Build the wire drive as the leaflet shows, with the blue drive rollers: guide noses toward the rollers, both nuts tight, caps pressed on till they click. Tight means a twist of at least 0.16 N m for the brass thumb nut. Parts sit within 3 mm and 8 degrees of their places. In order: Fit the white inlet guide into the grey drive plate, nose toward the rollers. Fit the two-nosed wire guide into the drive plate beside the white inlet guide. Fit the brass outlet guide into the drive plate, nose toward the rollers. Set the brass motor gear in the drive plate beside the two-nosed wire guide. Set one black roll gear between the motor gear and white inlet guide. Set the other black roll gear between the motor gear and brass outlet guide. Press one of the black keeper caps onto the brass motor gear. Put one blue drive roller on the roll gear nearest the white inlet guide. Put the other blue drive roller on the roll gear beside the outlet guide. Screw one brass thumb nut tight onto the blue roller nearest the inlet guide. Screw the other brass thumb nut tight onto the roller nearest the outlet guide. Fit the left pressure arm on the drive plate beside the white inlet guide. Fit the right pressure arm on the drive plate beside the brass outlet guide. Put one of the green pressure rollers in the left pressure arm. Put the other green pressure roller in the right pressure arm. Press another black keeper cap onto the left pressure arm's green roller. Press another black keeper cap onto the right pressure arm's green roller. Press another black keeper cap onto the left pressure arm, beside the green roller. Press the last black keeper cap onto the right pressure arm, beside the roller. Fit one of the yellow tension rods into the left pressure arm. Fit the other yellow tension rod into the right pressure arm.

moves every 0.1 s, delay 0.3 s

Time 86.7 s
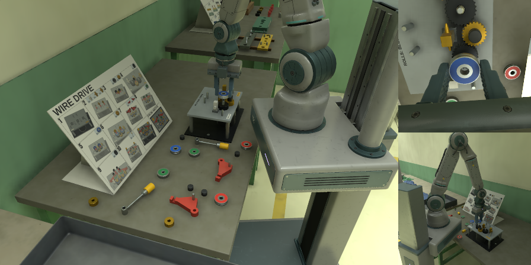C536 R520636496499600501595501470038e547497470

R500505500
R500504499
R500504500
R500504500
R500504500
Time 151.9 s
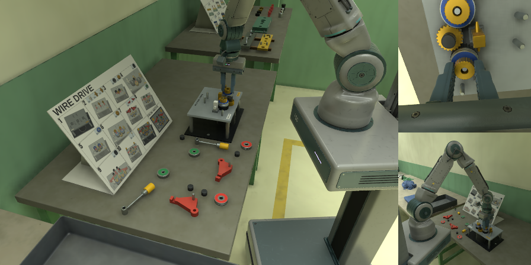C536 R525639512499600501409499542024e548511463

R501502499500556501500
R501502499500557500500e482515481
R501502499500557500500
R501502499500553500500
R501502499500533500500
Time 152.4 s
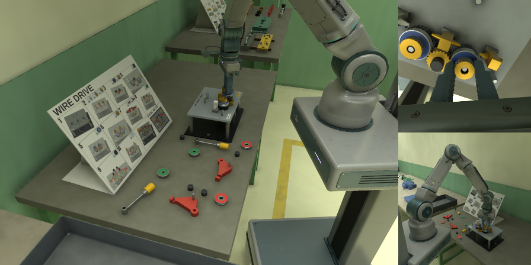C536 R525639512499600501492499600024e540516454

R501502499500512500500
hold
R501502499500501500500
R500500500500500500500
hold
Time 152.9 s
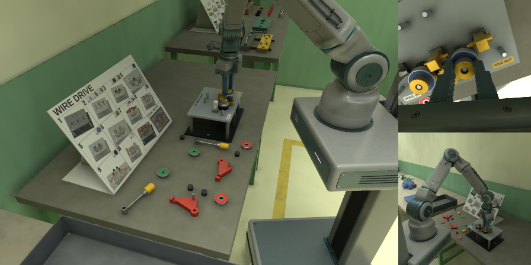C536 R525639512499600501559500581024e534522447

hold
hold
R500501499500500500515
R501502499500501500505
hold
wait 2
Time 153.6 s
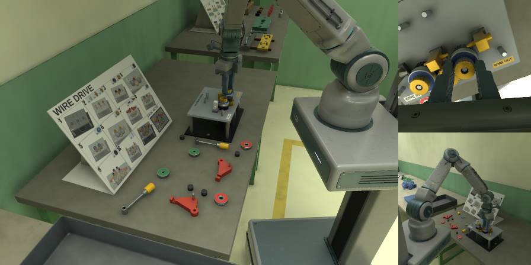C536 R525639512499600501560500580039e534522447

hold
hold
R500494500500493500500
R500489500500483500500
R500491500499467500500
R500497500499451500500
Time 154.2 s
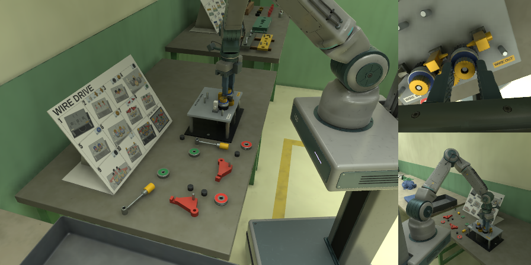C536 R525640512499600501560500580029e534522447

R500500500500444500500
R500500500500442500500
R500500500500442500500
R500500501500442500500
R500500500499443500500
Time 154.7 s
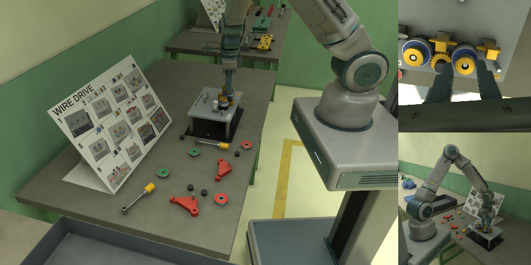C536 R525637512499600500495500600029e541515452

R500500500499443500500
R500500500500442500500
R500500500500442500500
R500500500500443500500
R500500500500443500500
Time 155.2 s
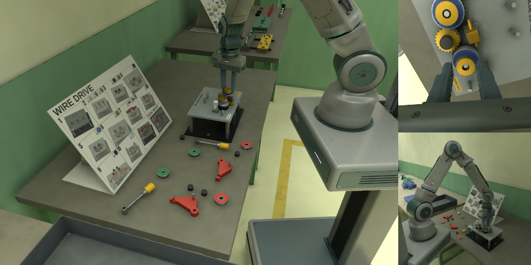C536 R525637512500600500409500541029e549510462

R500500500500443500500
R500499500500442500500
R500499500500442500500
R500500500500443500500
R500500500500443500500
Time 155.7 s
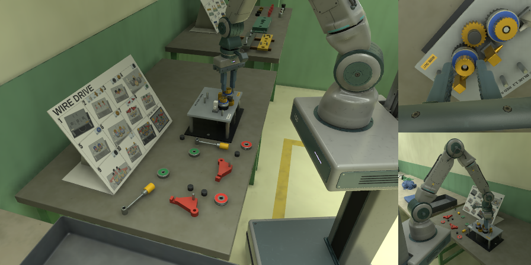C536 R525637512500600501422500438029e557508470

R500500500500443500500
R500500500500443500500
R500500500500442500500
R500500500500442500500
R500500500500443500500
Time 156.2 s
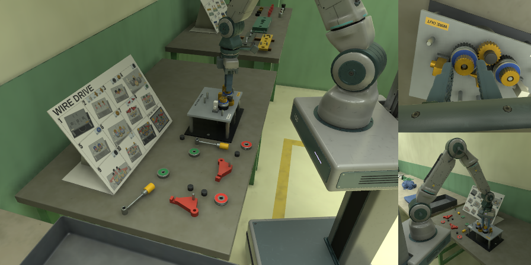C536 R525637512499600501519501402029e564507478

R500500500500443500500
R500500500500442500500
R500500500500442500500
R500500500500443500500e511503513
R500500500500443501500
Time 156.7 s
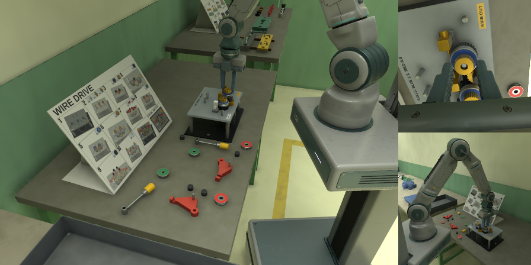C536 R525637512499600501596501472029e571507486

R500501500500446501500
R501506501500460500500
R500510500500477500500
R499508499500490500500
hold
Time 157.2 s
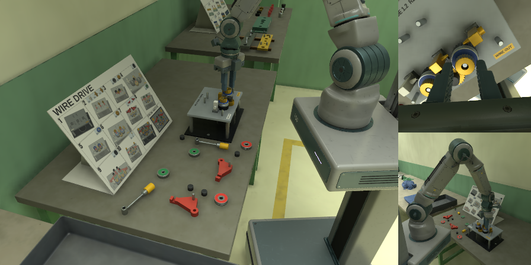C536 R525637512499600501570500572029e578510494

hold
R500500500500500500471
hold
hold
hold
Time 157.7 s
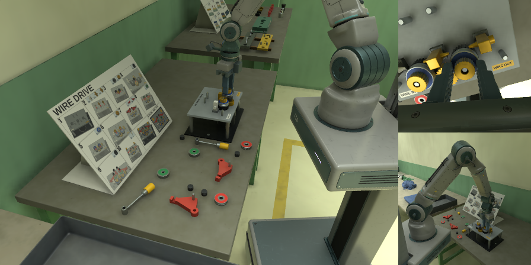C536 R525640512499600500553500585029e577512497

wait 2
R500500500500524500500
R500500500500548500500
R500500500499556500500
R500500500499555500500
R500501500499555500500
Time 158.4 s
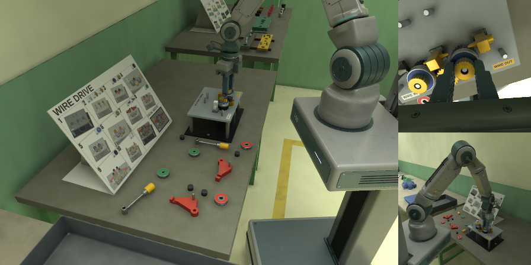C536 R525640512499600500564500577025e576511496

R500501500500556500500
R500501500500556500500
R501501500499556500500
R501501500499556499500
R501501500499556499500
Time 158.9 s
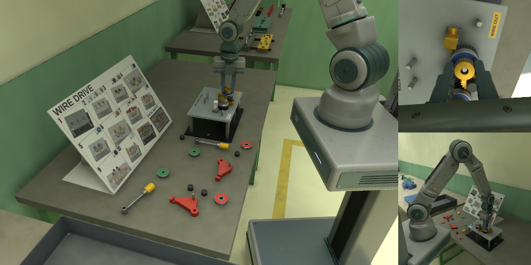C536 R525640512499600501598501482025e569509488

R501501500500556499500
R501501500500556499500
R501501500499556499500
R501501499499555500500
R501501499499555500500
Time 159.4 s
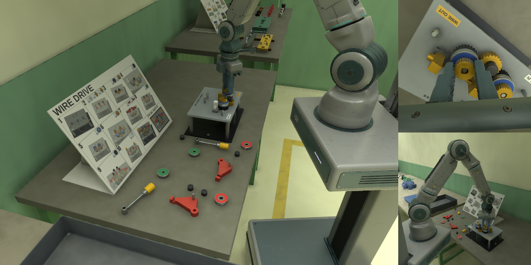C536 R525640512499600501532501405025e563508480

R501501499499556499500
R501501499499556499500
R501501499499556500500
R501501499499556500500
R501501499499555500500
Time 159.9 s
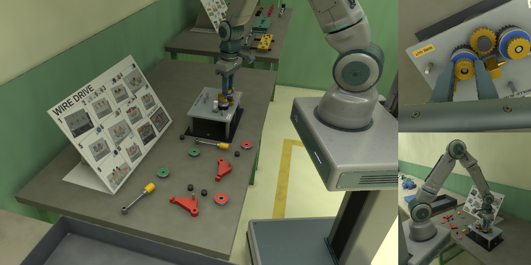C536 R525640512499600501433500426025e556509472

R501500499500555500500
R501500499500556500500e483508482
R501500499499556500500
R501500499500556500500
R501500499500556500500
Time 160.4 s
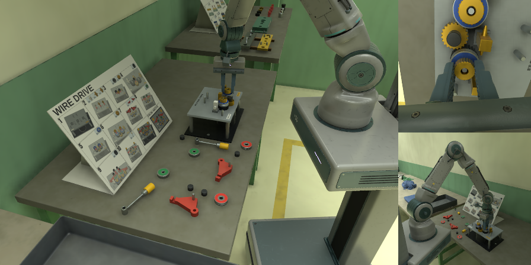C536 R525640512499600501405499532025e546512462

R501500499500556500500
R500500499500556500500
R500500500500555500500
R500500500500555500500
R500500500500552500500
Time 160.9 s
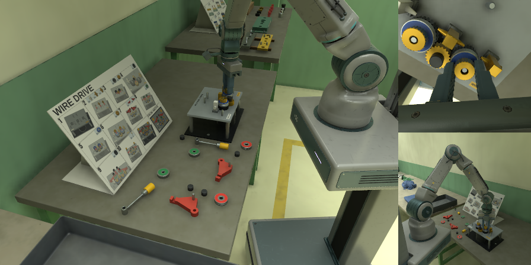C536 R525640512499600500472499596024e540517454

R500500500500533500500
hold
hold
R500500500500500500500
hold
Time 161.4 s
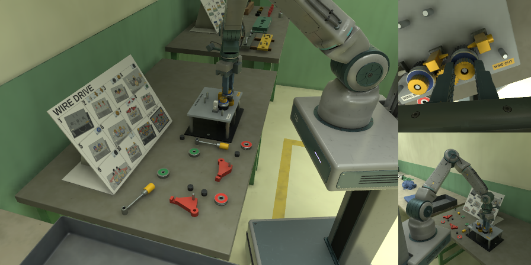C536 R525640512499600500559500581025e533523447

R500500500500500500515
R500500500500500500504
hold
hold
R501500499
hold
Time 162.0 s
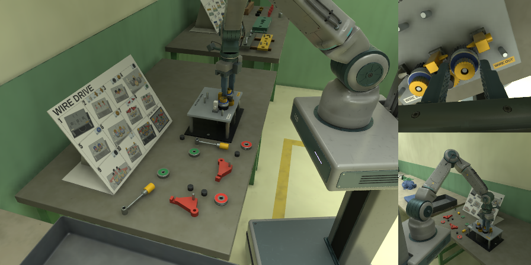C536 R525640512499600500560500580029e533523447

R500500500
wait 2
R500493500500493500500
R500488500500484500500
R500491500500467500500
R500497500500451500500
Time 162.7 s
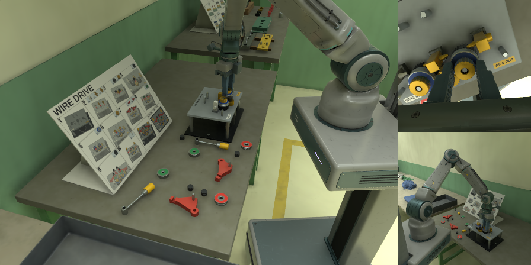C536 R525640512499600500560500580029e533523447

R500500501500444500500
R501500500500442500500
R500499500500442500500
R500499500500442500500
R500500500500442500500
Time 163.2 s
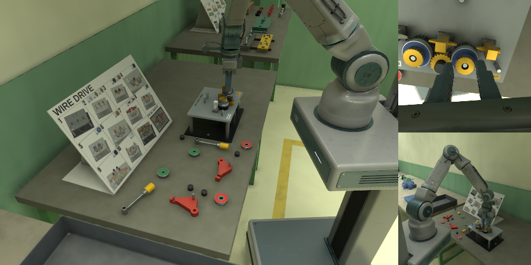C536 R525637512499600500495500600029e540516451

R500500500500443500500
R500500500500443499500
R500500500500442499500
R500500500500442500500e512496513
R500500500499443500500
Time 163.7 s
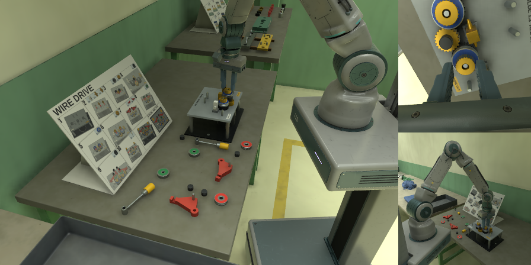C536 R525637512499600501409499541029e548511461

R501500500499443500500
R500500500500443500500
R500500500500442500500
R500500500500442500500
R500500501500443500500
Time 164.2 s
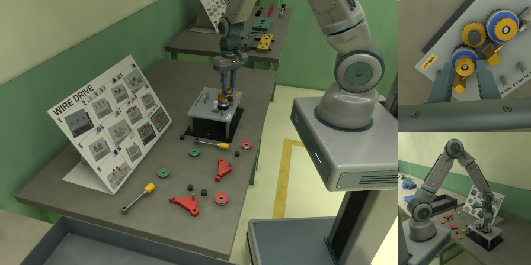C536 R525637512500600500422500438029e555508469

R500500500500443500500
R500499500500443500500
R500499500500443500500
R500500500500442501500
R500500500500442501500
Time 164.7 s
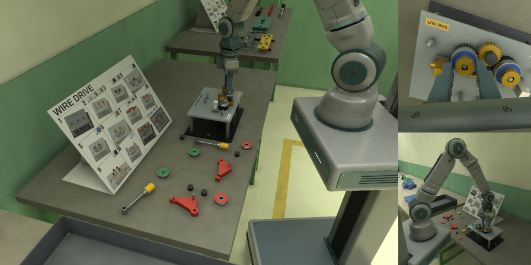C536 R525637512500600501520501402029e562507477

R500500500500443500500
R500500500500443500500
R500500500500443500500
R501500500500442500500
R500500500500442501500
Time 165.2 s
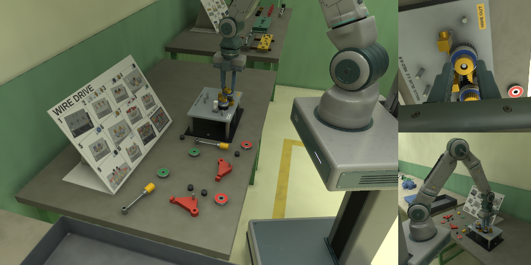C536 R525637512499600501599501483029e571508486

R500501500500446501500
R500507500500461500500
R500511499500477500500
R499508499500489500500
R500503500
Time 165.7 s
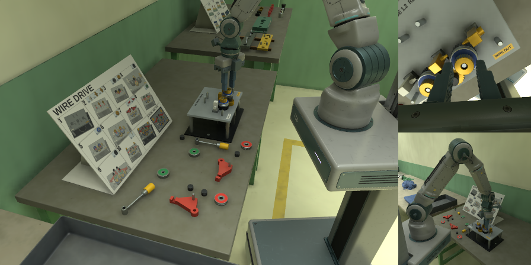C536 R525637513499600500570501572029e577509493

hold
hold
R500500500500501500472
hold
hold
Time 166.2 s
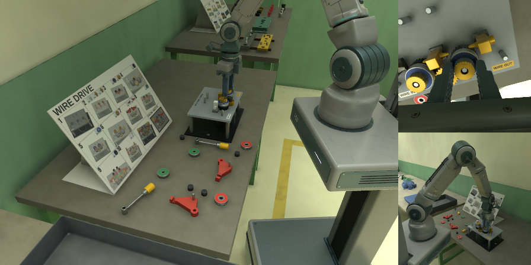C536 R525640512499600500552500585029e577512497

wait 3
R500500500500524500500
R500500500500547500500
R501500500500555500500
R501500500500556500500
R501500500500557500500
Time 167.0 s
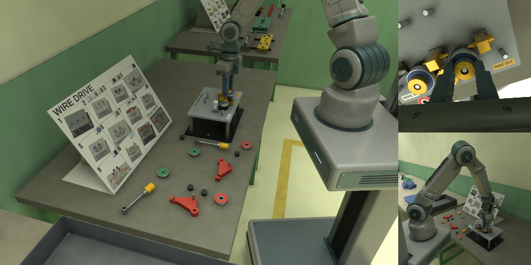C536 R525640512499600500564500576025e575511495

R501500500500557500500
R501500500499556500500
R501500500499556500500
R501500500500556499500
R501500500500556499500
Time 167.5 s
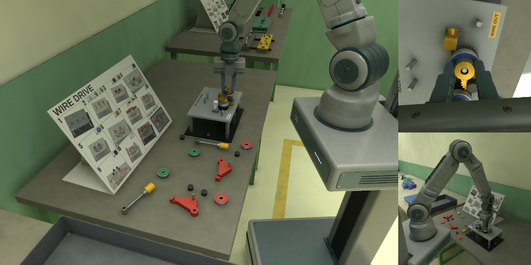C536 R525640512499600501598501481025e568509487

R501500500499557500500
R502500500499557500500
R502500499499556499500
R502500499499556499500
R502500499499556499500
